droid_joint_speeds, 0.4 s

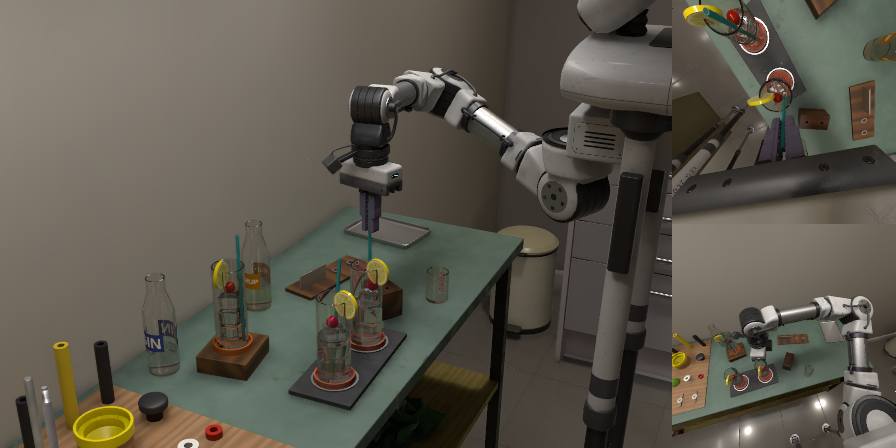R joints 26 109 -71 117 -64 96 21, 549 244 1097, -1 2 -100, 97 -25 -1, 6. Torso joints 653. Base. Camera -78 1536 1701, 44 -81 -39, -88 -47 -1

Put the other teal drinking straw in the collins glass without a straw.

[0.01, -0.03, -0.06, 0.06, -0.07, -0.06, 0.02, 0.86, 0.000, 0.000, 0.000, 0.000]
